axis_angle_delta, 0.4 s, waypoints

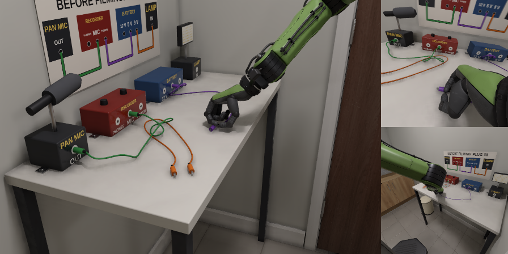R 355 -478 5, 36 21 -91, 50 -87 0, 0, tips 17 36 107, 19 56 107, 7 43 74, -10 40 66. Base. Camera 804 314 419, -38 -83 -41, -91 42 -2

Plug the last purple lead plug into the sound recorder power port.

position: 0.7 -1.0 -0.2; rotation: 0.58 -0.81 0.02 1.7; thumb: 0.0 -0.2 -0.1; index: 0.0 -0.1 0.1; middle: 0.0 0.0 -0.3; ring: 0.0 0.0 -0.3
base: -0.1 0.0 0.0
